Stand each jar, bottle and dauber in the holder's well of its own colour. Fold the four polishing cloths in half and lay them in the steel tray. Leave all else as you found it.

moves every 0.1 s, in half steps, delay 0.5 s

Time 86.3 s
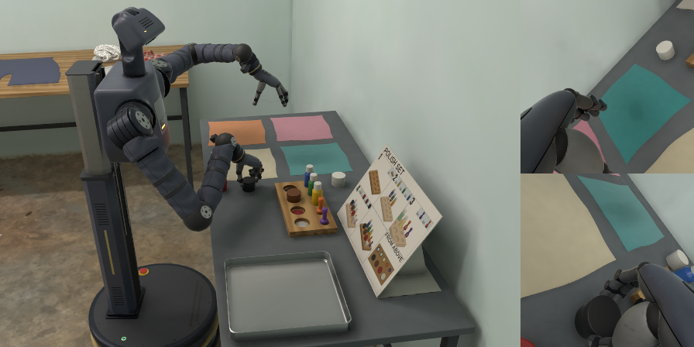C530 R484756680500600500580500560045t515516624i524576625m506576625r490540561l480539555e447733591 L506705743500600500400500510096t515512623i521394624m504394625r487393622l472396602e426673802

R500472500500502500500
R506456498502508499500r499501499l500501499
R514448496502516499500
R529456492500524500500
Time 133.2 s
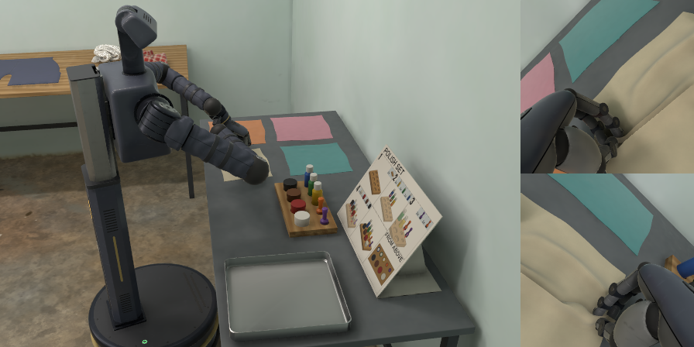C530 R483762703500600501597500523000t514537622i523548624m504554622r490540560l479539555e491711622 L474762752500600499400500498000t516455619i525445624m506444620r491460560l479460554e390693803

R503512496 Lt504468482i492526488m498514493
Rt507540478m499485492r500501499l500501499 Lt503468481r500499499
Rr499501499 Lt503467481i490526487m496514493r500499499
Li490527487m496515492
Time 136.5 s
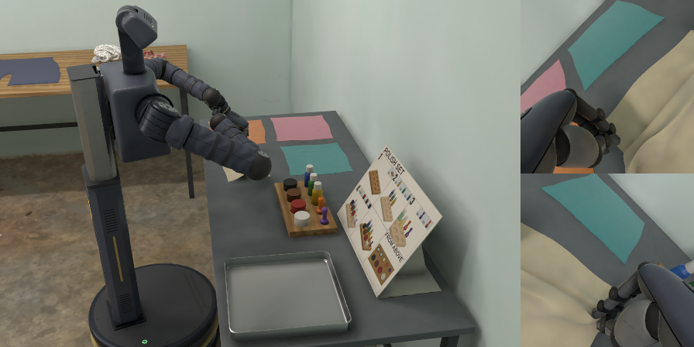C530 R484752703500600499597500523000t513539623i524546624m505553623r490543556l478542551e493708623 L473752752500600500400500498000t515443616i524451622m505455616r490458556l478459552e389689805

L494512497m501499500r500500502
L496512499t501500500i499500500m501500500r500500502
L498514500
L498514500r500501502
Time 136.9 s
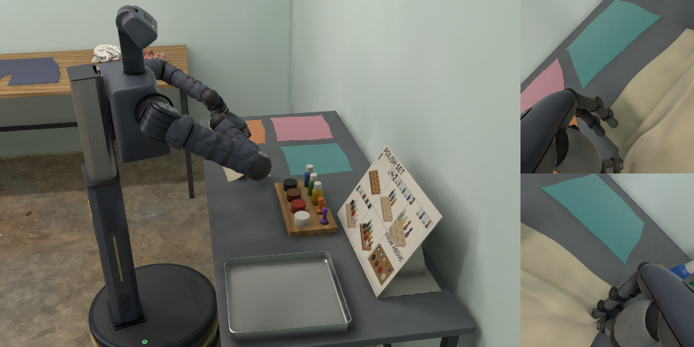C530 R484752703500600499597500523000t513539623i524546624m505553623r490543556l478542551e493708623 L471753751500600500400500498038t513480624i526427626m504427625r490459562l479461558e388690805

L498514500t501499500i499501500m501501500
L498514500
L498512500
L498510500
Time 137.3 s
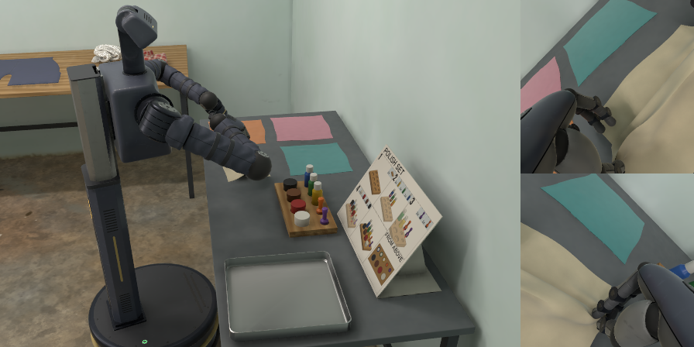C530 R484752703500600499597500523000t513539623i524546624m505553623r490543556l478542551e493708623 L470755751500600500400500498042t514482624i525425626m505425625r490459565l478461559e387691804

L500508500
L500506500
hold
hold
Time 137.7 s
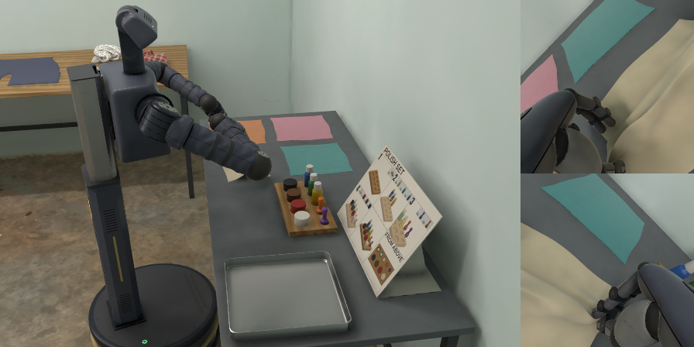C530 R484752703500600499597500523000t513539623i524546624m505553623r490543556l478542551e493708623 L470758751500600500400500498040t515481624i524426626m506426625r490460566l479461559e387693804

hold
L500504500
L500508500
L500508500
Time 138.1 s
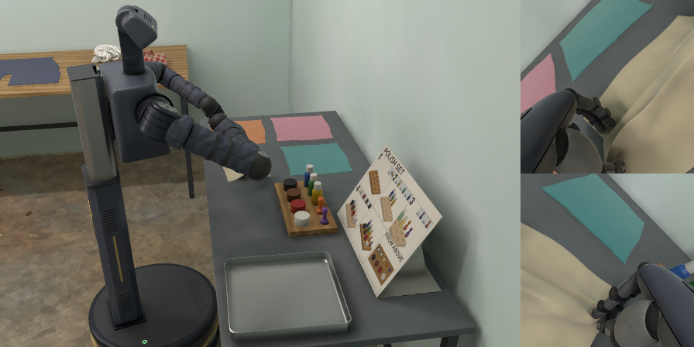C530 R484752703500600499597500523000t513539623i524546624m505553623r490543556l478542551e493708623 L470760751500600500400500498040t515481624i524426626m506426625r490460566l479461559e387693804

L500504500
L500502500
L500502500
L500504500
hold
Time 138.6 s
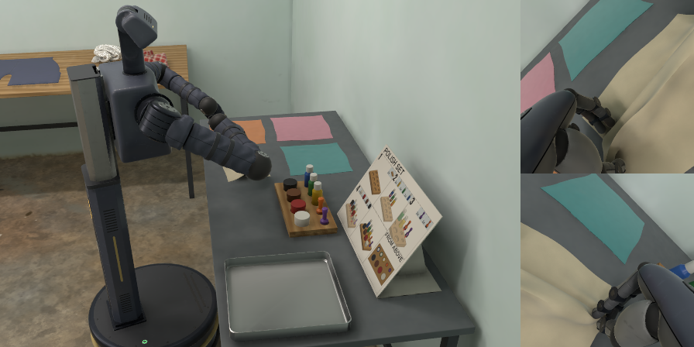C530 R484752703500600499597500523000t513539623i524546624m505553623r490543556l478542551e493708623 L470761751500600500400500498040t515481624i524426626m506426625r490460566l479461559e387694804

L498504500
L498506500m500499500
hold
Lt501502500i500497500m500497500
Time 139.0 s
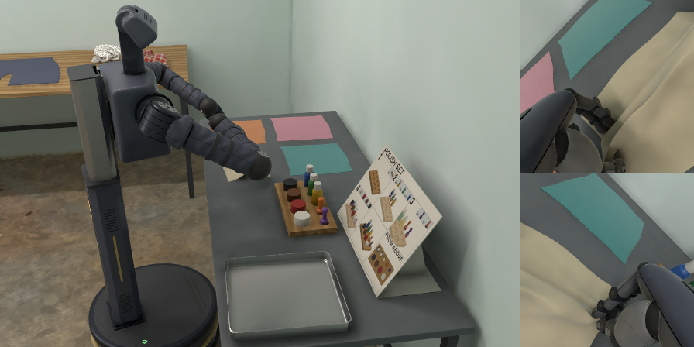C530 R484752703500600499597500523000t513539623i524546624m505553623r490543556l478542551e493708623 L470762751500600500400500498040t515481624i524426626m506426625r490460566l479461559e387694804

Lt501511500i500488499m500487500
Lt501523500i500476499m500476500
L500506500t501534497i500466497m499466498
Lt501537493i500475497m499463496
Lt501526492i500493500m499468495
Lt500504499i500501501m500480495
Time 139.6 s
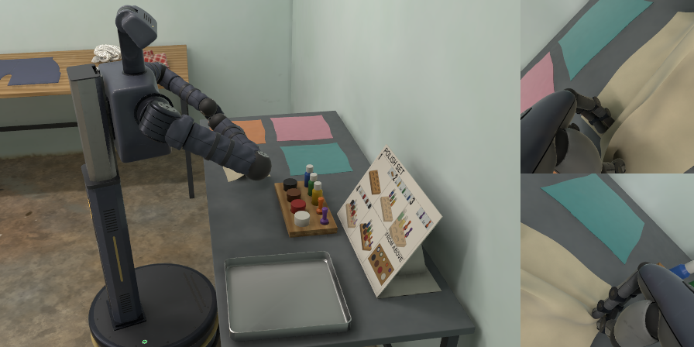C530 R484752703500600499597500523000t513539623i524546624m505553623r490543556l478542551e493708623 L470762751500600500400500498044t515482624i523424625m506423625r490460566l479461559e387694804

Lt499492503i500503501m500503501
L498502500500500500500t499489505i500503501m501514505
L498504500m501515505
L500506500m501510502
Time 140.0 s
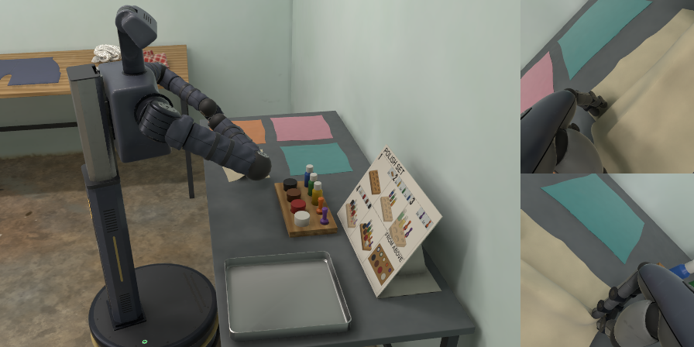C530 R484752703500600499597500523000t513539623i524546624m505553623r490543556l478542551e493708623 L470762751500600500400500498096t516522619i524391623m506382622r490460566l479461559e387694803

Lt500497501i500502501m500510502
Lt500496501i500502501m500510502
Lt500495502m500510503
Lm500510502
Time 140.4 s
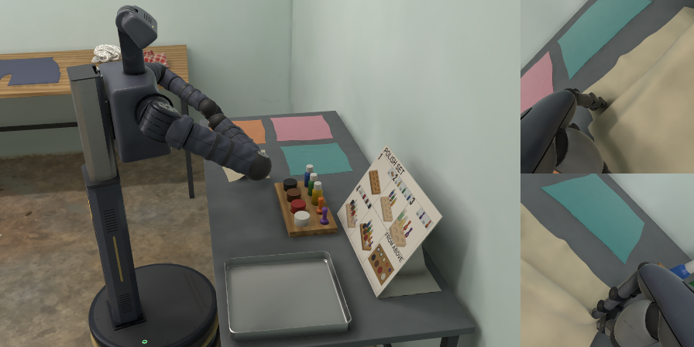C530 R484752703500600499597500523000t513539623i524546624m505553623r490543556l478542551e493708623 L470762751501600500400501498096t515515622i524393624m506386624r490460566l479461559e387694804

L496508499t500495502m500511502
hold
Li501500500m501511502
Lm501511502
Lt501494501i500499499
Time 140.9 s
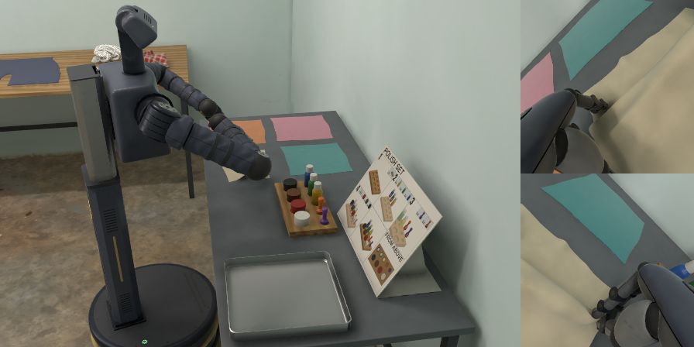C530 R484752703500600499597500523000t513539623i524546624m505553623r490543556l478542551e493708623 L470762751501600500400501498096t515514622i524395625m506390624r490460566l479461559e387694803

Lm500512502
L496504499
L496498499t501493502i500499500m500515502
L498496500t500495502i500499500
L500494500500500500500m500509500
L502496500t499500500i500503500m500503499
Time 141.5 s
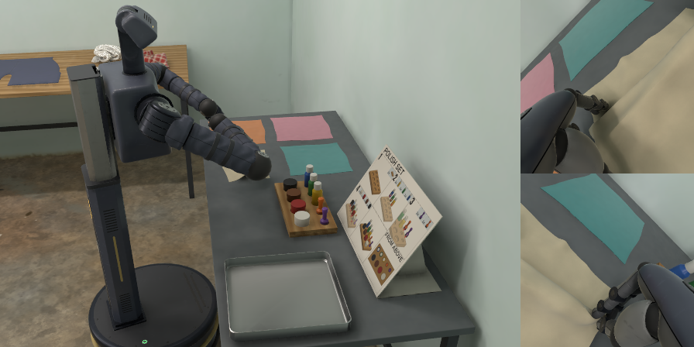C530 R484752703500600499597500523000t513539623i524546624m505553623r490543556l478542551e493708623 L470762751501600500400501498096t515513623i524396625m506392625r490460566l479461559e387694803

L504498501t499500500i500501500m500500499
L506498499t500498500i500502500m500497500
L506498499t500496500i500501499m500499500
Li500503499m500501500
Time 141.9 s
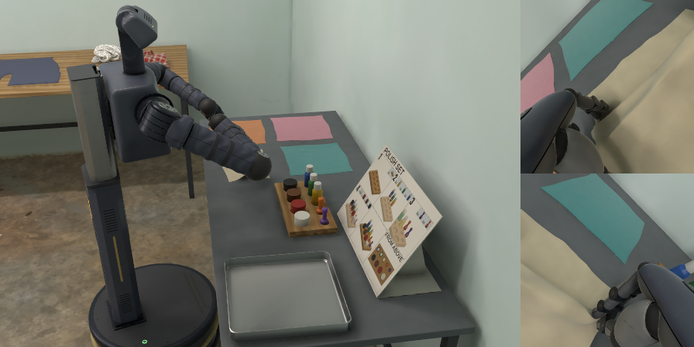C530 R484752703500600499597500523000t513539623i524546624m505553623r490543556l478542551e493708623 L470761751501600500400501498091t516506625i524397625m506404626r490460566l479461559e387694804

L504500501t500497499i501503498m500503499
L504500499t500497500m500504500
L506500499t500496500i500500499m500505500
Lt500495500i500504500m500505500
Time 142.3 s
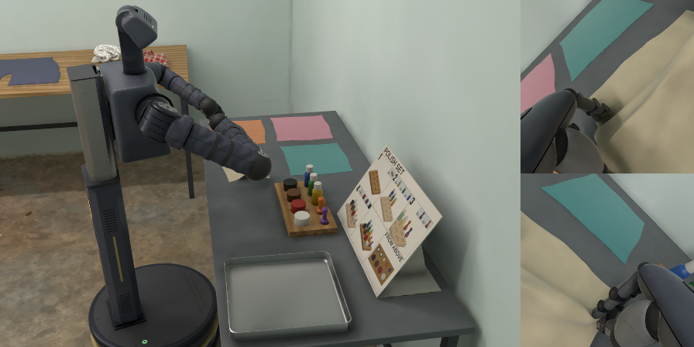C530 R484752703500600499597500523000t513539623i524546624m505553623r490543556l478542551e493708623 L471761751501600500400501498085t515504625i523404627m506404626r490460566l479461559e388694803

L504500501m500505500
L504500501t500496500i500504500m500505500
L504500499t500496500i500504500m500505500
L504500499t500496500i500504500m500505500
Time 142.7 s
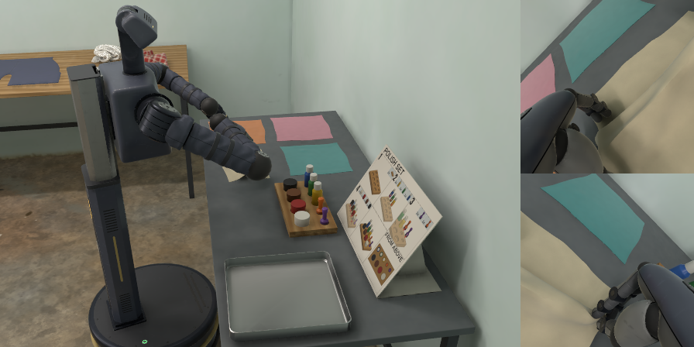C530 R484752703500600499597500523000t513539623i524546624m505553623r490543556l478542551e493708623 L472761751501600500400501498077t515500625i524408625m506408625r490460566l479461559e389694803

L504500501t500496500i500504500m500505500
L504500501t500496500i500504500m500504500
L504498499t500494500i500504500m500505500
L504498499t500496500i500505500m500505500
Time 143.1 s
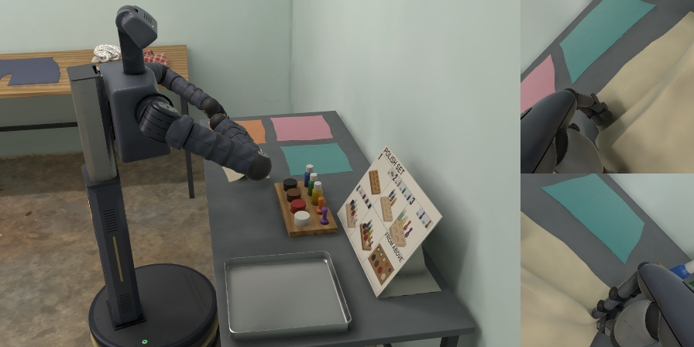C530 R484752703500600499597500523000t513539623i524546624m505553623r490543556l478542551e493708623 L473761751501600500400501498067t515495625i524412626m506414625r490460566l479461559e389695803

L504500501t500496500i500505500
L504502501t500496500i500505500
L502504500t500496500
Lm500503500r500500499
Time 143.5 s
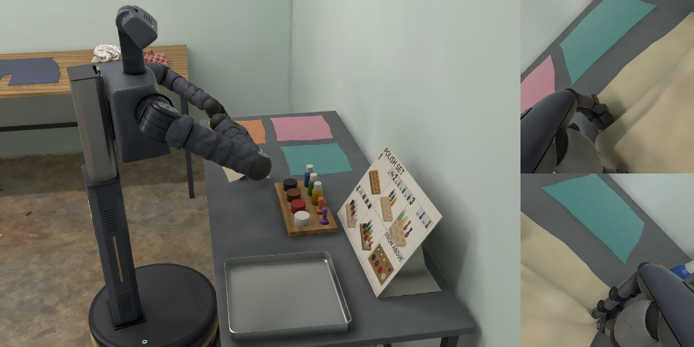C530 R484752703500600499597500523000t513539623i524546624m505553623r490543556l478542551e493708623 L474761751501600500400501498056t515490625i524417626m506420625r490460566l479461559e390695803

Lm500499500r499500500
Lm500499500
hold
hold
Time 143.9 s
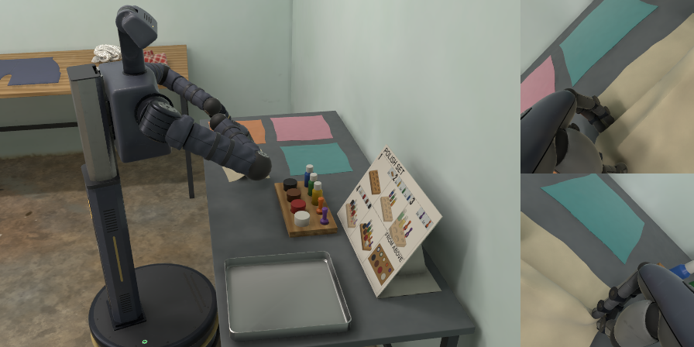C530 R484752703500600499597500523000t513539623i524546624m505553623r490543556l478542551e493708623 L475761751501600500400501498046t515484625i524423626m506424625r490460566l479461559e390695803

hold
L500502500
L500504500
hold
L500506500t500499500
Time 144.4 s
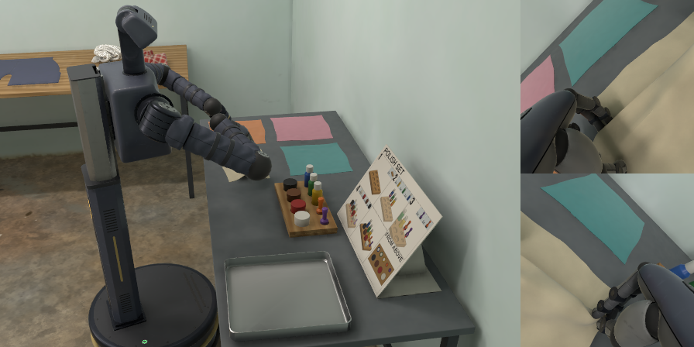C530 R484752703500600499597500523000t513539623i524546624m505553623r490543556l478542551e493708623 L475762751501600500400501498044t515483625i524424626m506424625r490460566l478461559e390695803

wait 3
Lt500498500
hold
Lt500496500i500503500m500502500
Lt500494500i500506500m500505500
hold
Li500506500m500505500
Lt500499500i500506500m500505500
Li500506500m500505500
Li500507500m500505500
Li500508499m500505500
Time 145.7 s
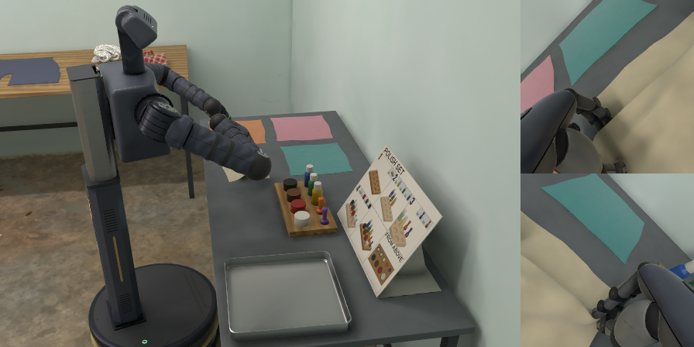C530 R484752703500600499597500523000t513539623i524546624m505553623r490543556l478542551e493708623 L475762751501600500400501498040t515482625i524428626m506427625r490460566l478461559e391695803

Li500509499m500505500
L496508499i500503499m500505500
Lm500505500
Lm500505500
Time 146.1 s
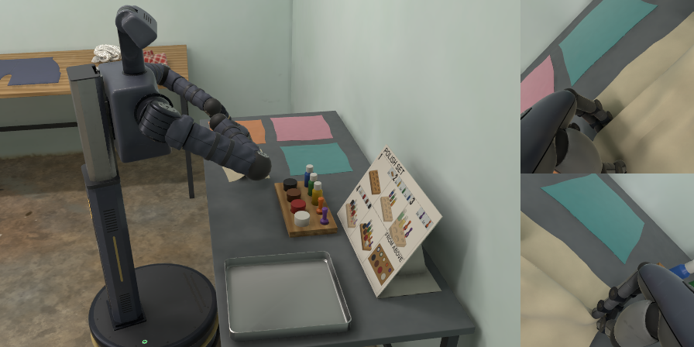C530 R484752703500600499597500523000t513539623i524546624m505553623r490543556l478542551e493708623 L475762751501600500400501498036t515483625i524433626m506433625r490460566l478461559e391695803

Lm500506500
Lm500506500
Lt501492499i499502499m500503498
Lt501484498i499506499m500505497r500499498l501500498
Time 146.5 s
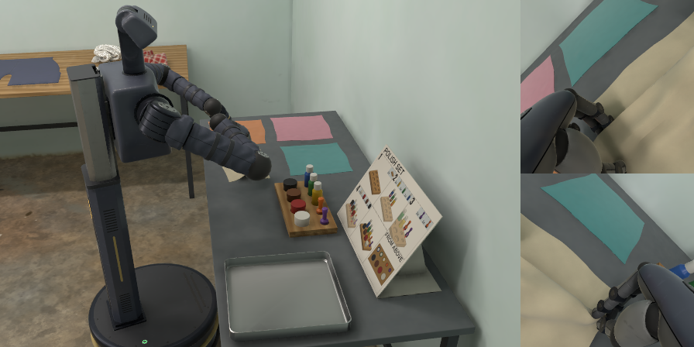C530 R484752703500600499597500523000t513539623i524546624m505553623r490543556l478542551e493708623 L475762751501600500400501498029t514482625i524439626m506439626r490460566l478461559e391695803

Lt502478496i499509498m499508496r501500497
Lt503478495i499509498m499507497l501500497
Lt502481495i499507498m500506498r500500497
L502502500i499506498m500505498r500500497l501500498
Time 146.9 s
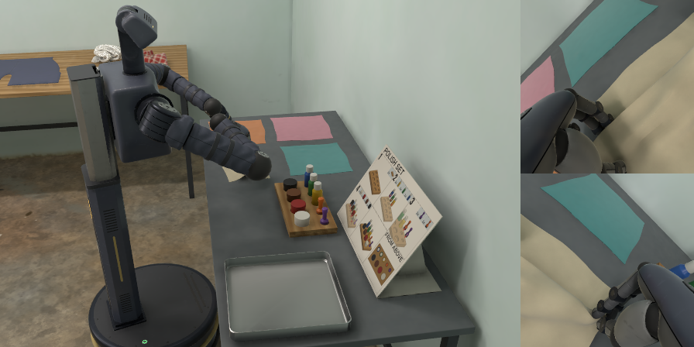C530 R484752703500600499597500523000t513539623i524546624m505553623r490543556l478542551e493708623 L475761751501600500400501498028t514482625i524437625m506442626r490460566l478461559e391695803

Li499505499r500500497l500500498
L498504500t501490497i499505499m499506498r500500497l500500498
L500504500i499506498m500507498r500500497l500500498
Lt501489497i499507498r500499497l500499498
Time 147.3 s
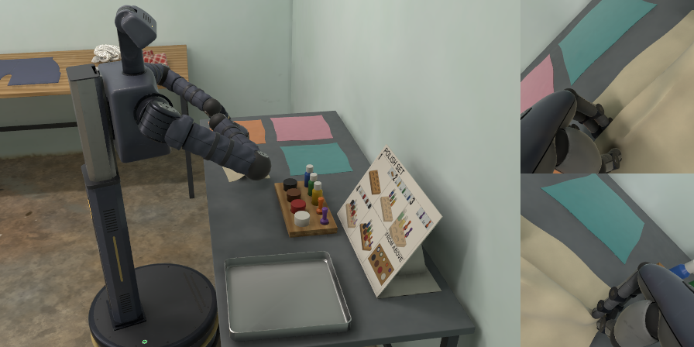C530 R484752703500600499597500523000t513539623i524546624m505553623r490543556l478542551e493708623 L475762751501600500400501498001t516464622i523446623m505450622r490460563l479461557e391695803

Lm500508497l500499498
Lt501487496i499507498
R500496500 L498500500i499507498m498508497r499499499l500499499
R498492500500498498500 L498494500t500486495i498508497m498509496l500499499
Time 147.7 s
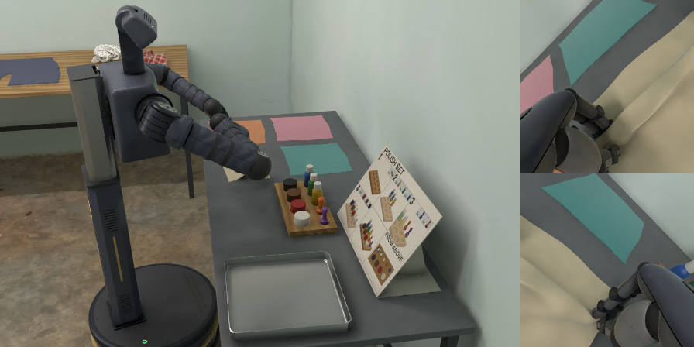C530 R484752703500600499597500523000t513539623i524546624m505553623r490543556l478542551e493708623 L475762751501600500400501498000t516464622i523448624m505450623r490460560l479461554e391695803

R498486500500496498500 L498486500i498508497r499499499
R496482499500494498500 L498476500t500485495r500499499l500499499
R496478497501494496500 L500468500i499508497m498509496r500498499
R496474497503496496500 L500466500500500498500t500484495
